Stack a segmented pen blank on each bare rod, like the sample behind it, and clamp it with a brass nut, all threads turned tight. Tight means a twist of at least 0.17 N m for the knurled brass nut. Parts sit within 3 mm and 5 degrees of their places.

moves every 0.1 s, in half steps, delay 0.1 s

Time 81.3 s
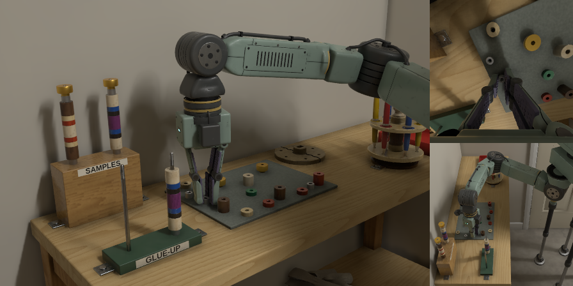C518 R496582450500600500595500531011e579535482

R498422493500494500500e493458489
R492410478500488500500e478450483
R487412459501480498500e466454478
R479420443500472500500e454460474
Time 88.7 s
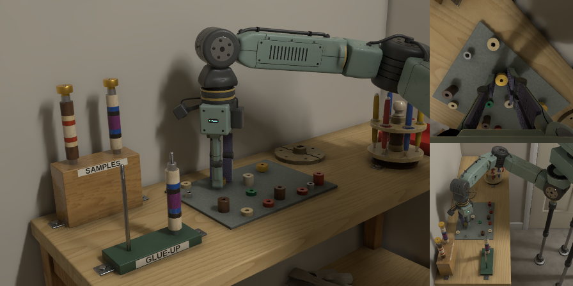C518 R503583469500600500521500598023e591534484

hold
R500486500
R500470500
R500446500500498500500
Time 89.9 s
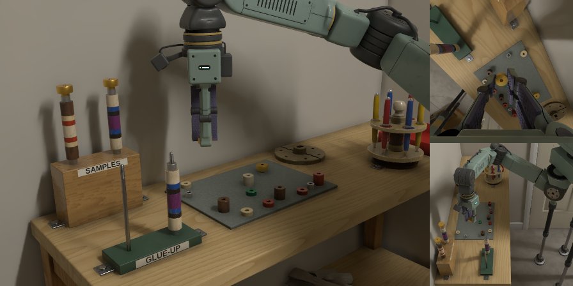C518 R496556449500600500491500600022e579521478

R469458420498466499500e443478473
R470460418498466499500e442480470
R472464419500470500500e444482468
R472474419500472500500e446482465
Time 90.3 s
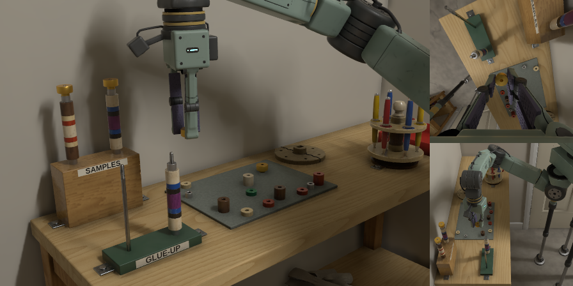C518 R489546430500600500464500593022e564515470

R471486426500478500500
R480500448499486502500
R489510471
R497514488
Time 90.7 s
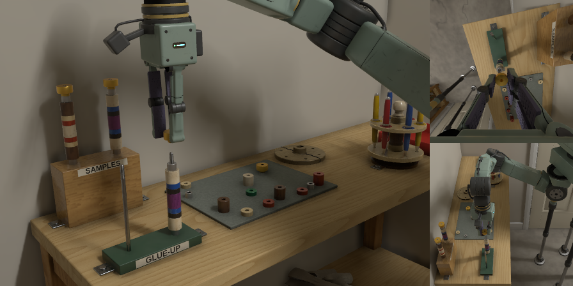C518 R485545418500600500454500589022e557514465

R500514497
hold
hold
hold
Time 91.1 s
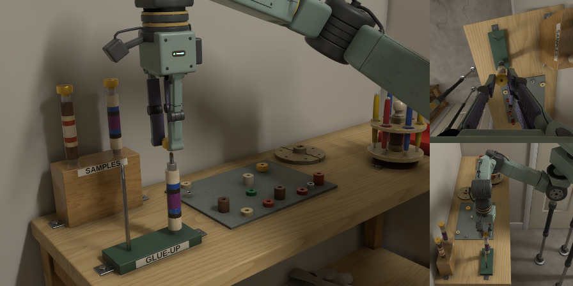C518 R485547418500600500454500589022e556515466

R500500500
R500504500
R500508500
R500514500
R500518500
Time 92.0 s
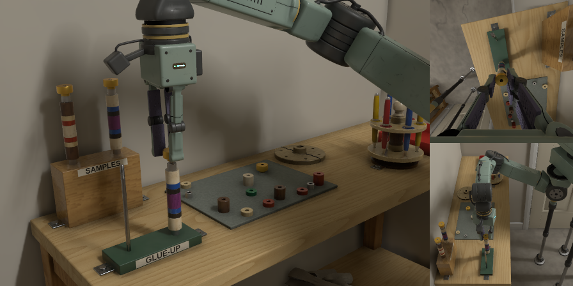C518 R485551417500600500454500589022e556517466

hold
R500502500500508500500
R500502500500546500500
R500502500500588500500e514472496
R500502500500608500500e519462492
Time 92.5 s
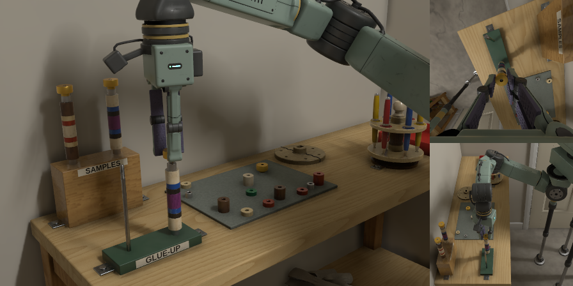C518 R485551417500600500475500597022e557516466

R500502500500614500500e512476494
R500502500500612500500
R500502500500612500500e500500500
R500502500500614500500
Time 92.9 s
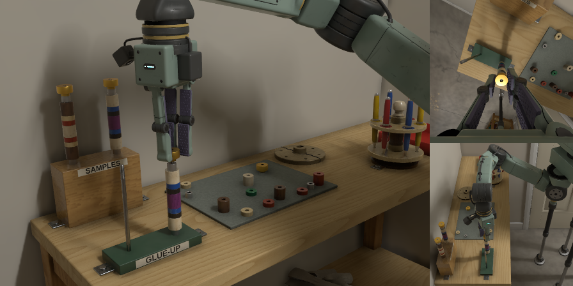C518 R485551417499600500564500577022e559510465

R502502501498612499500e500502500
R502504501498612499500e500502500
R502504501500612500500e496510505
R502504501500614500500
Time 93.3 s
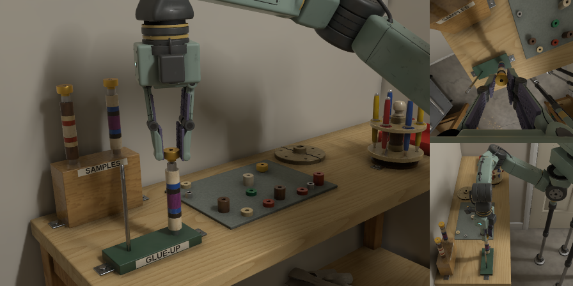C518 R485551417500600500600500505022e559511465

R502504501498614499500e499504502
R502504501498612499500
R502504501500614500500e499506502
R503504500500614500500
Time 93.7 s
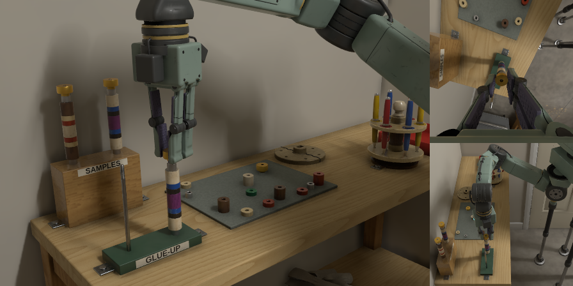C518 R485551417499600500577500437022e560510465

R503504500498614499500e499504502
R503504500498612499500e497502500
R501504498498612499500e496508502
R501504498498612499500e499502502
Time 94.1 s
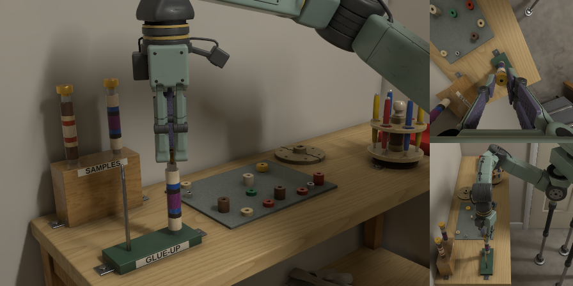C518 R485551417499600500494500400022e560510465

R501504498498614499500e500504503
R501504498498614499500e502500501
R501504498498614499500e499504502
R501504498498612499500e498510503
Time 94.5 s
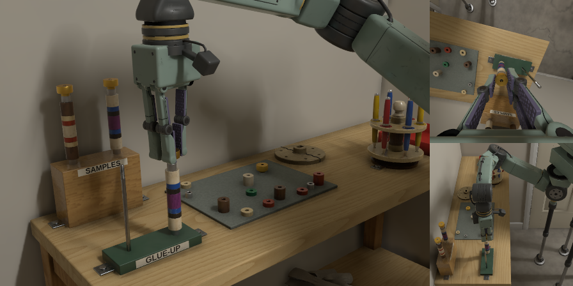C518 R485551417500600500428500430022e560510465

R500504500498612499500e499506502
R500504500500612500500e500504503
R500504500500612500500e502500501
R500504500500614500500
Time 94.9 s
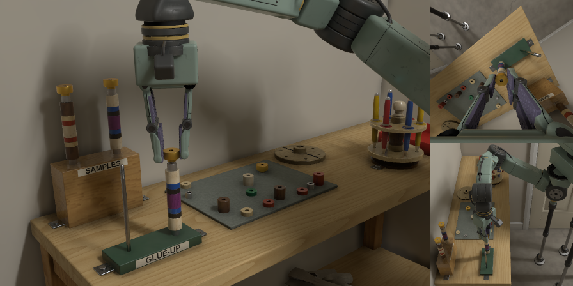C518 R485551417500600500401500517022e559510465

R500504500500604500500
R500504500500566500500
hold
hold
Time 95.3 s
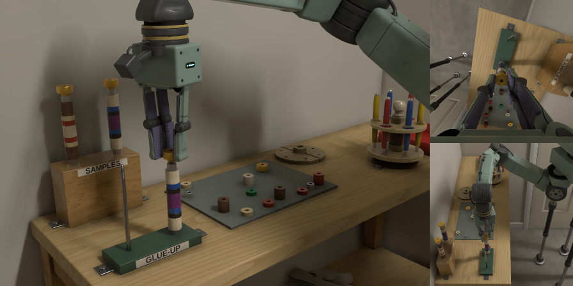C518 R485551417500600500422500563022e561507464

hold
R500504500500500500510
R500504500500500500507
hold
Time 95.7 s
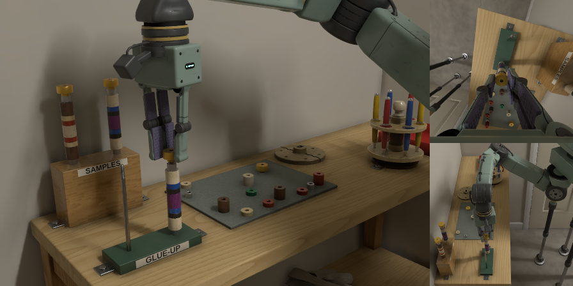C518 R485552417500600500422500563027e561507464

hold
R500498500500474500500
R500500500500430500500e491522508
R500500500500398500500
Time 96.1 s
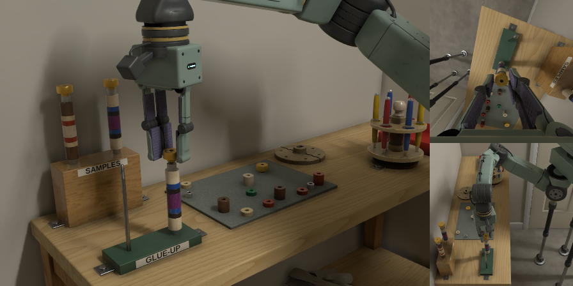C518 R485551417500600500410500543030e560509465

R500500500500386500500e483538512
R500500500500386500500
R500500500500386500500e484536508
R500502500500386500500
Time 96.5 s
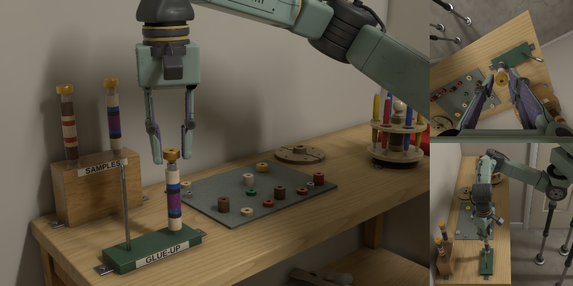C518 R485551418500600500408500462030e556517467

R500500500500388500500e494508501
R500500500500386500500e500498500
R500500500500388500500e498500499
R498502499500386500500e498500499
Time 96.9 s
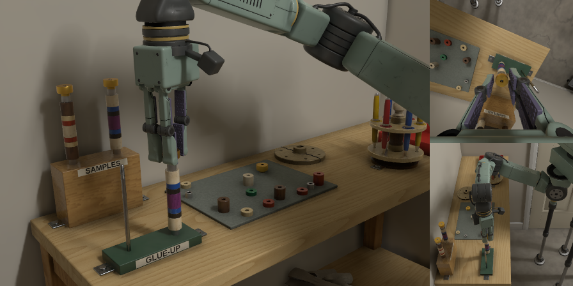C518 R485551417500600500456500410030e556519467

R500500500500386500500e493508499
R500498500502388501500e500500500
R500500500500386500500e500500500
R500500500500386500500e504490498
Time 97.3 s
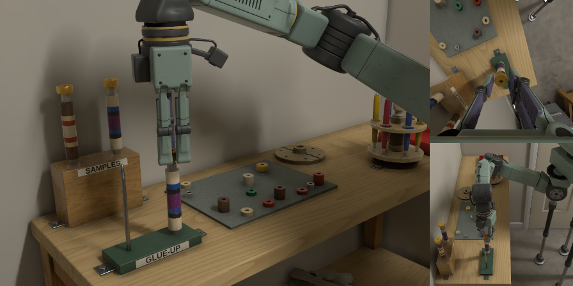C518 R485551417500600500538500408030e555520467

R500500500500388500500e500500500
R500500500502386501500e500500500
R500500500500388500500e499504502
R500500500500386500500e500500500
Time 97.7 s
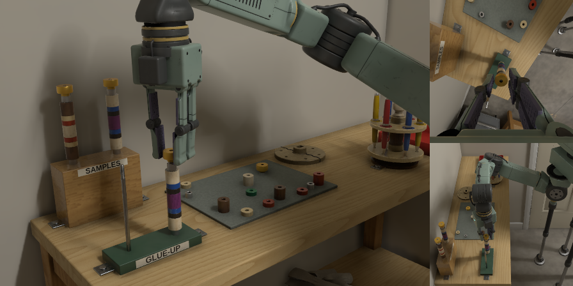C518 R485551417500600500597500476030e555519467

R500500500500386500500e502500501
R500500500500386500500e503498500
R500500500500384500500e503496500
R500500500500388500500e499506502
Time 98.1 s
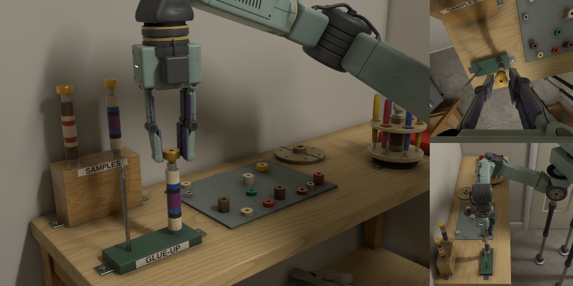C518 R485552417500600500583500556030e555519467

R500500500500386500500e502498501
R500502500500388500500e499506502
R500500500500386500500e503496500
R500500500500386500500e500502500
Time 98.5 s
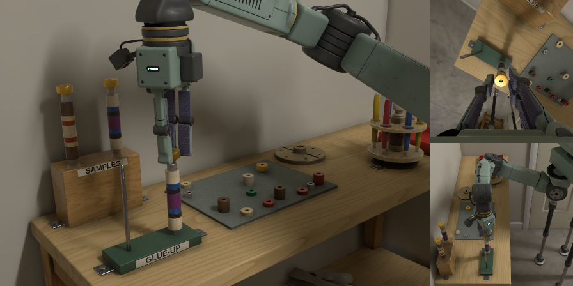C518 R485552417500600500524500597030e555520467

R500498500500388500500e493516502
R500500500500412500500
R500502500500458500500
hold
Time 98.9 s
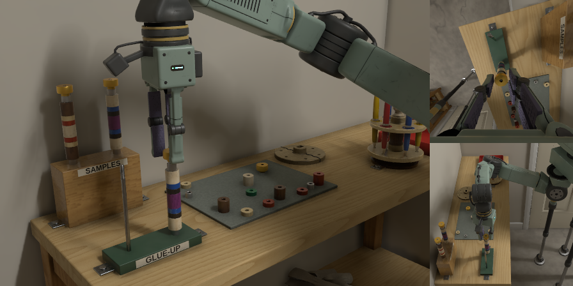C518 R485551418500600500456500590030e554522467

hold
hold
R500500500500500500470
hold
hold
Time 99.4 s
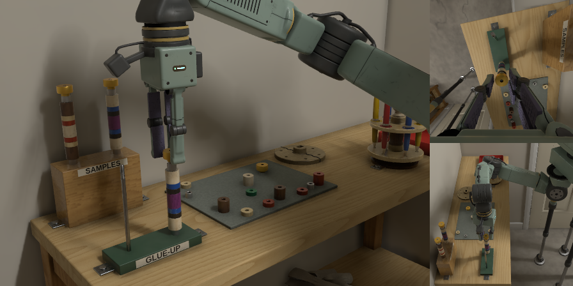C518 R485552417500600500454500589028e553523467

R500500500500508500500
R500500500500546500500e508482499
R500500500500588500500
R500500500500608500500e517466495
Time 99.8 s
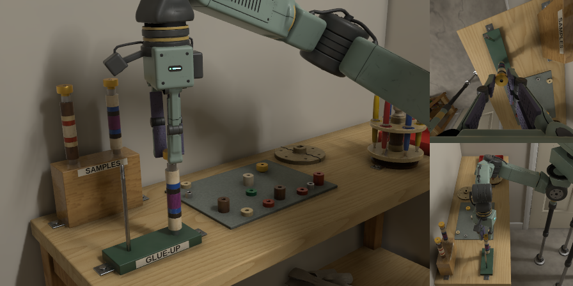C518 R485552417500600500476500597023e554521467

R500500500500614500500
R500500500500616500500e519460492
R500500500500614500500e519458489
R499500502500612500500e511476493
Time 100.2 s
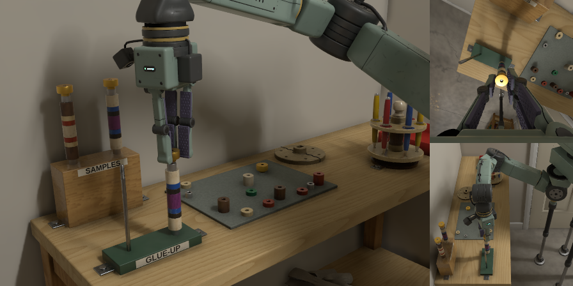C518 R485552417500600500555500583022e558514466

R500500503500614500500
R502500501500614500500e500498500
R502500501500614500500
R502500501500612500500e499504502
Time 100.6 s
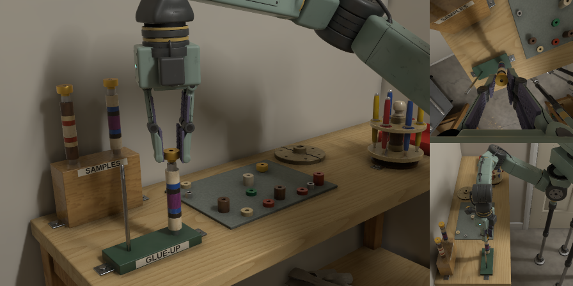C518 R485552417500600500600500505022e560510465

R502500501500614500500
R502500501498614499500e496508502
R502500501500616500500
R502500501500612500500e498508503
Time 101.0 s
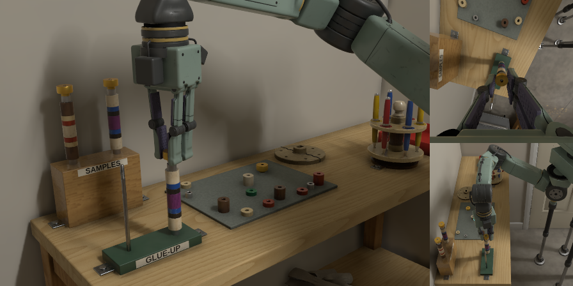C518 R485552417500600500570500429022e560510465

R503500500498614499500
R503500500498612499500e499504502
R503500500500612500500
R503500500498614499500e499504502
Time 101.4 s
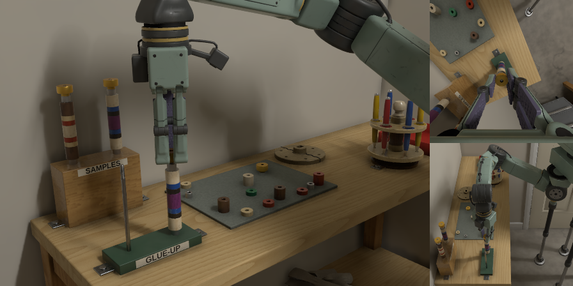C518 R485552418500600500494500400022e560510465

R503500500498614499500e499504502
R501500498498612499500e496508502
R501500498500612500500e500502500
R501500498500612500500e499504502
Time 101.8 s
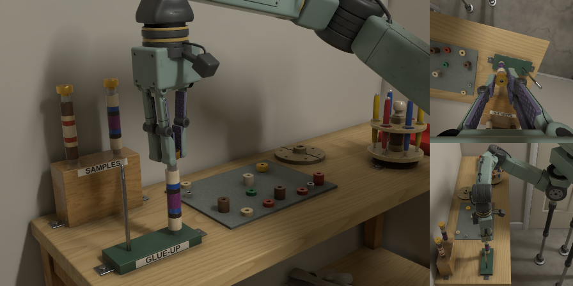C518 R485552418500600500422500437022e559511465

R501500498498616499500
R501500498498614499500e500500500
R501500498500614500500
R501500498500614500500
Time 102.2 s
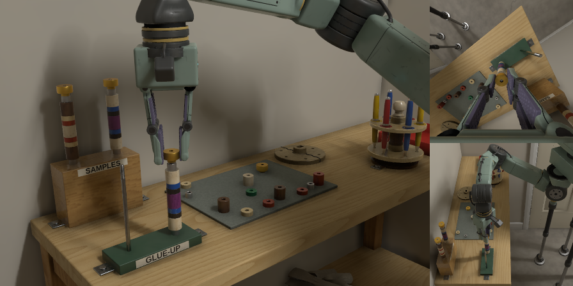C518 R485552418500600500401500517022e560509465

R500500500500604500500e503494500
R500500500500566500500
R500500500500526500500
hold
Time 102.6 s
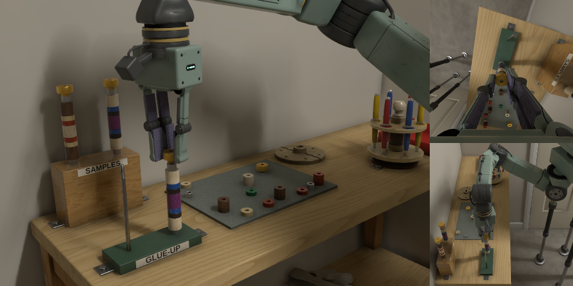C518 R485552417500600500422500562022e560508464

hold
R500500500500500500510
R500500500500500500507
hold
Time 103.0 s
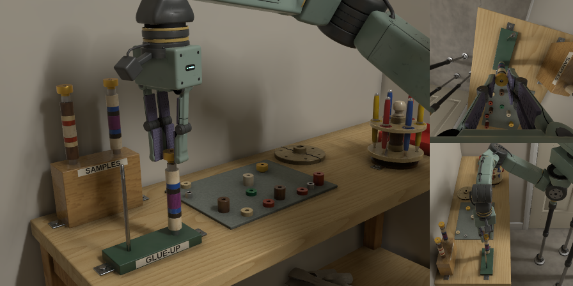C518 R485552417500600500422500563026e561508464

hold
R500500500500492500500
R500500500500452500500
R498500499500412500500
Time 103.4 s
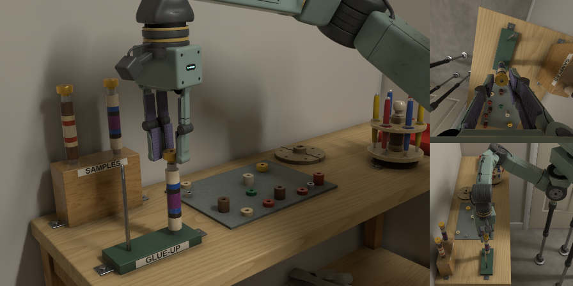C518 R485552418500600500418500558029e560508465

R498502499500392500500e483538509
R500502500500388500500
R502500501500384500500
R500500500500388500500e486528504
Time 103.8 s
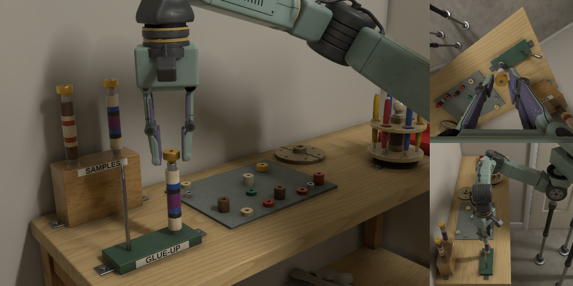C518 R485552417500600500402500482029e557516467

R500500500500386500500e498500499
R500500500500388500500e500500500
R500500500500388500500e501496498
R500500500500388500500e497504500
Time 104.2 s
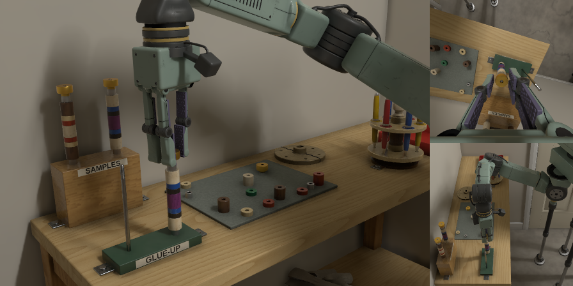C518 R485552417500600499448500415029e555520467

R500500500502388501500e503494500
R500500500500386500500e500498500
R500500500500388500500e500500500
R500500500500386500500e500502500
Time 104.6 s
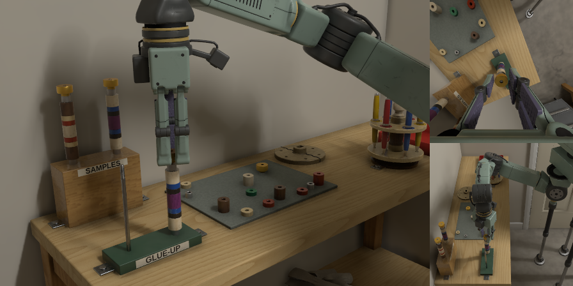C518 R485552417500600500528500404029e555519467

R500500500500388500500e497504500
R500500500500388500500e500498500
R500500500500388500500e500500500
R500500500500384500500e504494498
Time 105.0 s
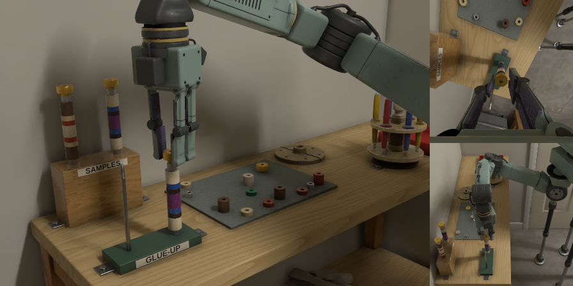C518 R485552417500600500590500456029e555519467

R500500500500386500500e497506500
R500500500502386501500e502500501
R500500500499388502500e503500502
R500500500500386500500e503496500
